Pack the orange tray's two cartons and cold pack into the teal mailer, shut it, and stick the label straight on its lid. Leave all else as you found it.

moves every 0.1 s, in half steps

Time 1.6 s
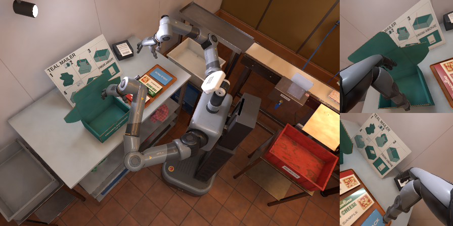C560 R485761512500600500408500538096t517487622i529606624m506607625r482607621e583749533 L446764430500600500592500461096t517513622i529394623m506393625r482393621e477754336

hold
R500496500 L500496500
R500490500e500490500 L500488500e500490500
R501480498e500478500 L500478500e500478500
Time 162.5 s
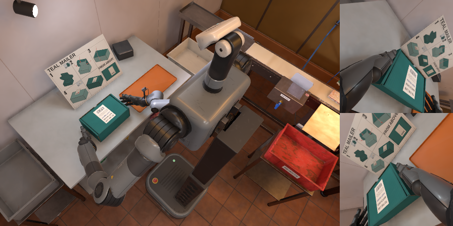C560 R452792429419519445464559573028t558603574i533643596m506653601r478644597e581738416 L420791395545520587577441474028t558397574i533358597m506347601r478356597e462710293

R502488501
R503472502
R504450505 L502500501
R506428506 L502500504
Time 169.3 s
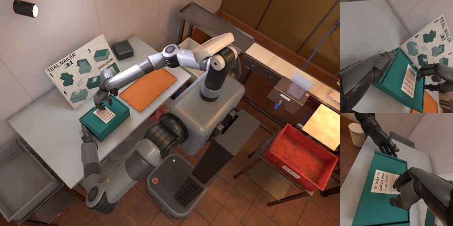C560 R430788429527596507413528459026t517525624i525568624m506568625r485569621e519702454 L422790396544520587577441474028t558397574i533358597m506347601r478356597e456711288

Re504516517 L502500501e491504492
Re503514511 Le491504495
Re502510508 L500500500e495504497
R501502498 Le497504498
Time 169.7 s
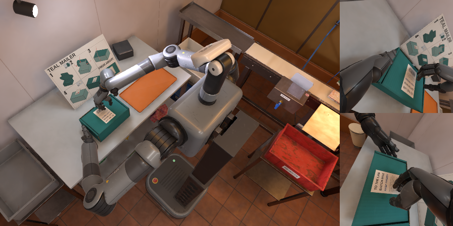C560 R430788429527596507413528459026t517525624i525568624m506568625r485569621e520705456 L422790396545520587577441474028t558397574i533358597m506347601r478356597e454712287

hold
R500500500
hold
hold
R502504501
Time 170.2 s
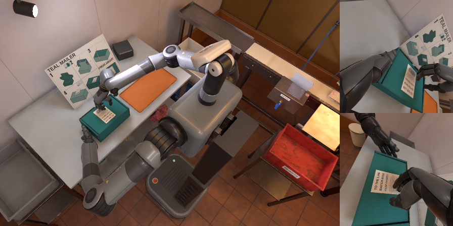C560 R430788429527596507413528459026t517525624i525568624m506568625r485569621e520706457 L422790396545520587577441474028t558397574i533358597m506347601r478356597e454712287

R502508501499500502500
R500516500
R500520500
R500522500
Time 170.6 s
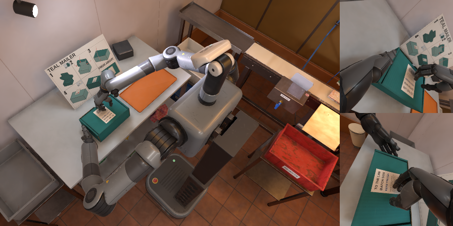C560 R430791429527596507413527458026t517525624i525568624m506568625r485569621e520707456 L422790396545520587577441474028t558397574i533358597m506347601r478356597e454712287

R500520500
R499512497
R500512496m500502500
R495510490
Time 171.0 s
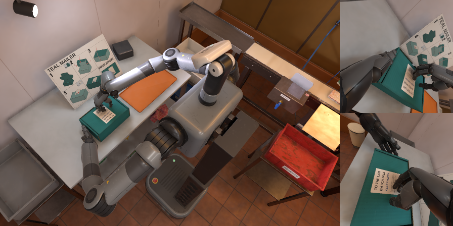C560 R429792429526596507413526459024t517525624i525565623m506566624r485569621e519708454 L422790396545520587577441474028t558397574i533358597m506347601r478356597e454712287

R490510482i500505502m500504501
R486508477
R484508476i501509503m500506502
R484508476i501511503
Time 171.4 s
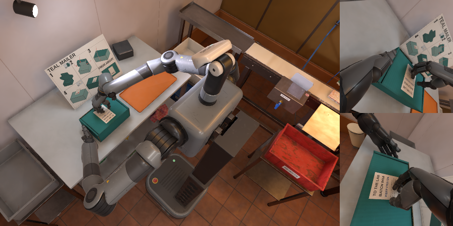C560 R427792425526596507413527459022t517525624i525562623m506566623r485569621e516709449 L422790396545520587577441474028t558397574i533358597m506347601r478356597e454712287

R484508476i501512503m500506503
R484510476i501513503m500506503e481496465
R486510477i501514503e480496464
R490510482i501515502e486496473
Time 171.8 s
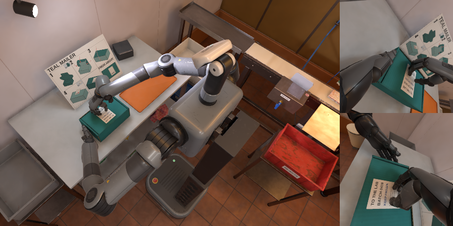C560 R423792421526596507413527459024t517525624i525564624m506567624r485569621e513708443 L422790396545520587577441474028t558397574i533358597m506347601r478356597e454712287

R494512487i501515502m500506502e490496482
Ri501515502m500506502
Ri501516502
Rm500507502
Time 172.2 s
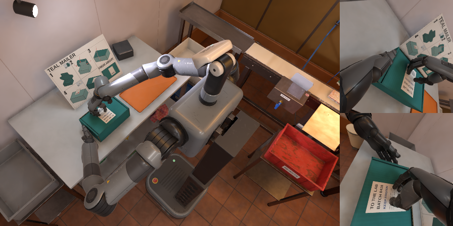C560 R422792420526596507413526459025t517525624i525565624m506567624r485569621e512707441 L422790396545520587577441474028t558397574i533358597m506347601r478356597e454712287

Ri502517502
R500512496
R505512491i502517502
R513512487m500506502
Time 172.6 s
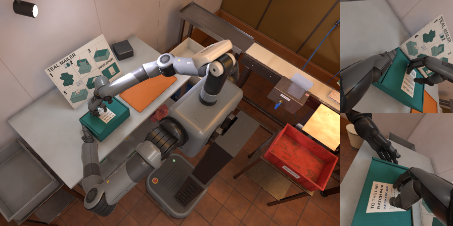C560 R423792420526596507413526459028t517525624i526569625m506570625r485569621e512706442 L422790396545520587577441474028t558397574i533358597m506347601r478356597e454712287

R525512475499498497500
R537512466
R546512463m500502501
R552514461i501508500m500499500
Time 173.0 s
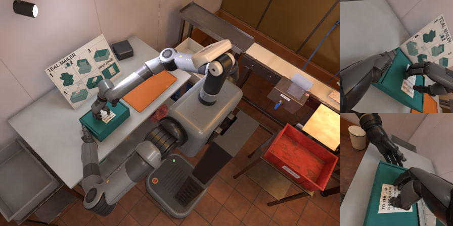C560 R429791414525597507413525458034t517525624i526577626m506574626r485569621e515705450 L422790396545520587577441474028t558397574i533358597m506347601r478356597e454712287

R553514464i500502500
R551514470i500499500m500497499e511494523
R547514492i500496501m500496499
R544514516i500495500m500497499
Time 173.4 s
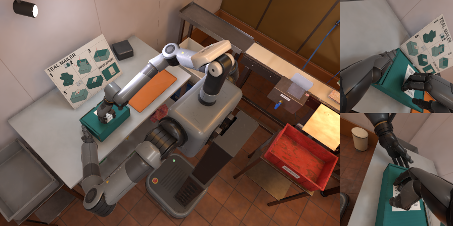C560 R438790410524597506413524458033t517525624i526579626m506570625r485569621e519703457 L422790396545519587577441474028t558397574i533358597m506347601r478356597e454712286

R545516534i499492500m500498499
R537516546i499489499 L501500503
R512516550i499489499 L501500506
R483516546i499491499
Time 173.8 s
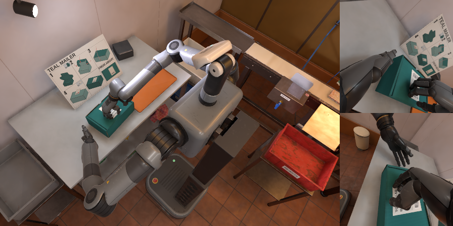C560 R442791418525597506413525457026t517525624i525567625m506568624r485569621e524703463 L422790396545520587577441474028t558397574i533358597m506347601r478356597e454712286

R466512540i500495499
R460510539
R457510539i500501500 L497502498
R459510540m500504502 L497502501
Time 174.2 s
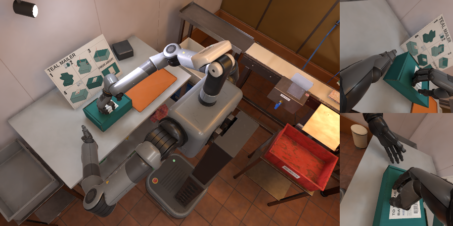C560 R433792425526596506413527457022t517525624i525563623m506565623r485569621e520704458 L422790396545520587577441474028t558397574i533358597m506347601r478356597e454712287

R462510540i500504501m500505502
R462510535i500505502m500506503
R462510512i500506502m500507503
R462510489i501507502m500508503
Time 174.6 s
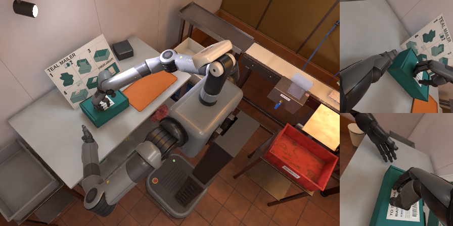C560 R425792429527596506413527458021t517525624i525562623m506564623r485569621e515706449 L422790396545520587577441474028t558397574i533358597m506347601r478356597e454712287

R464510471i501509502m500509503
R469510462i501511502m500510503
R479510469i501512502m500511503 L497502498
Ri501513502m500511504
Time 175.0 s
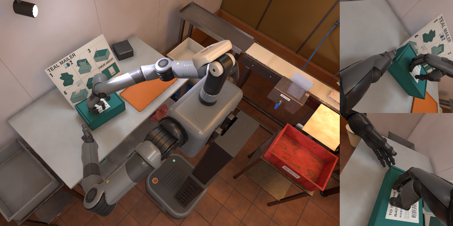C560 R420792424526596507413527458023t517525624i525564624m506566623r485569621e510707436 L422790396545520587577441474028t558397574i533358597m506347601r478356597e454712287

Ri501513503m500511504
Ri501513503m500511504
Ri501513502
R499506497i501514502m500511503
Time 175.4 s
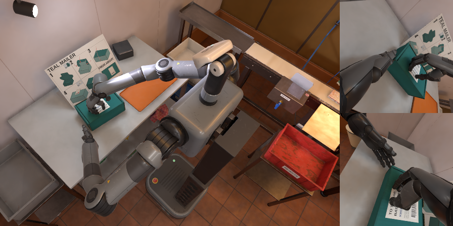C560 R420791424526596507413526458025t517525624i525566624m506568625r485569621e510707435 L422790396545520587577441474028t558397574i533358597m506347601r478356597e454712287

R499496497
R499476497i501511501e501478529
R501462498m500503501 L499500502
R504468500i499494499m500495499
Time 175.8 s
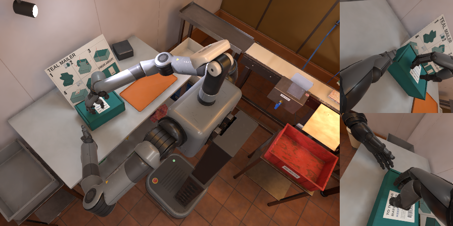C560 R419786423527596507413527458036t517525624i526579626m506577627r485569621e510703441 L421791396545520587577441474028t558397574i533358597m506347601r478356597e454712286

Ri499490499m500492498
R503498502m500493498 L502500501
R499500502
Ri500498500m500498499
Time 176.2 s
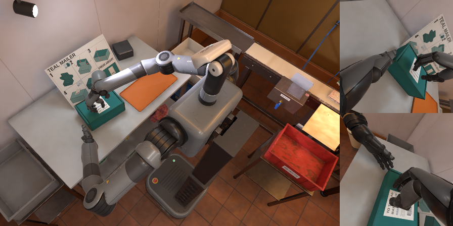C560 R420785423527596507413527458028t517525624i526569625m506569625r485569621e511703443 L422791396545520587577441474028t558397574i533358597m506347601r478356597e454712287

Re495492497
R501500498e490484496
R500498500e493482496
R496502507499508502500e498496499
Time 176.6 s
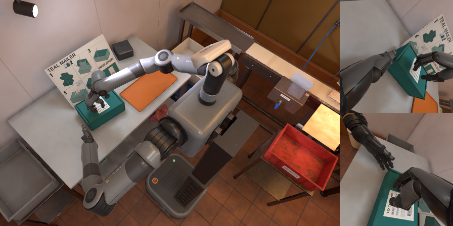C560 R420785423526596507413527458027t517525624i525568625m506568624r485569621e510700442 L422791396545520587577441474028t558397574i533358597m506347601r478356597e454712287

R491504518501516503500
R482510536500530504500 L500500500
R473512552498542508500
R471514559498550511500
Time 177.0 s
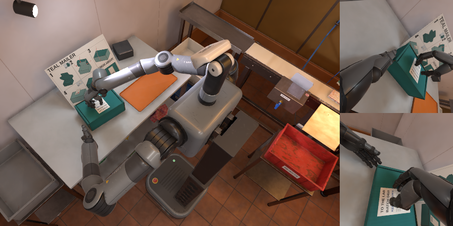C560 R415787432523597499404523482027t517525624i525568625m506568624r485569621e510702441 L422790396545520587577441474028t558397574i533358597m506347601r478356597e454712287

R471514559498552511500
R477520545499540509500
R484524526500524504500
R495522509501510503500
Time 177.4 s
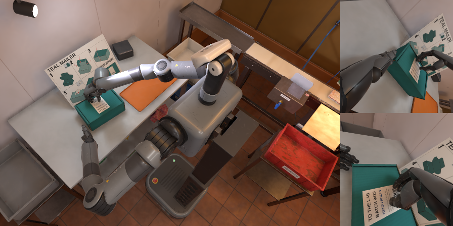C560 R411792440518598493402518507027t517525624i525568625m506568624r485569621e509706433 L422790396545520587577441474028t558397574i533358597m506347601r478356597e454712287

R503518499e500514474
R502506501e501506498
R503500502i500501500e503498518
R505490508i500501500e508486552
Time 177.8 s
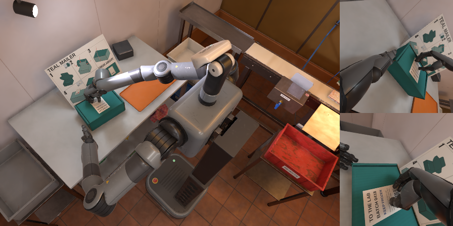C560 R411792440517598493402517507027t517525624i525568625m506568624r485569621e509708432 L422790396545520587577441474028t558397574i533358597m506347601r478356597e454712287

R509480512
R524484522
R539498529
R531514522
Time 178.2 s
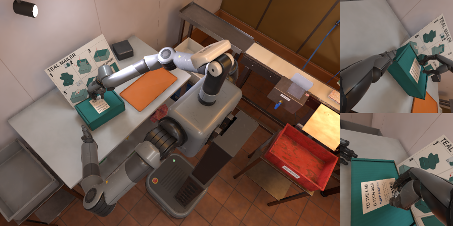C560 R416790445517598494402517508027t517525624i525568625m506568624r485569621e514703449 L422790396545520587577441474028t558397574i533358597m506347601r478356597e454712287

R514524508
R500520500
hold
R501496498
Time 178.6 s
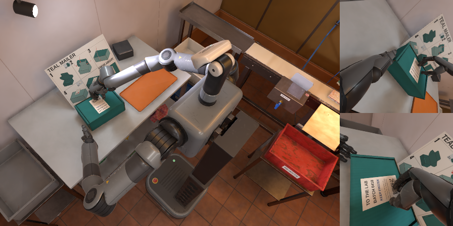C560 R417793446517598494402517508025t517525624i525566624m506567624r485569621e515705449 L422790396545520587577441474028t558397574i533358597m506347601r478356597e454712287

R505484496i500503501m500501501
R510480483
R518486467e506474525
R516504470
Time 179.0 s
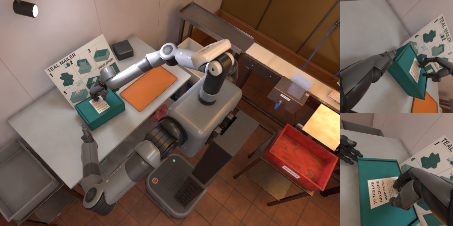C560 R419790441517598494402517507027t517525624i525569625m506568625r485569621e516701454 L422790397545520587577441474028t558397574i533358597m506347601r478356597e454712287

R508518484
R501520494
R500512500i500499500
R502504501
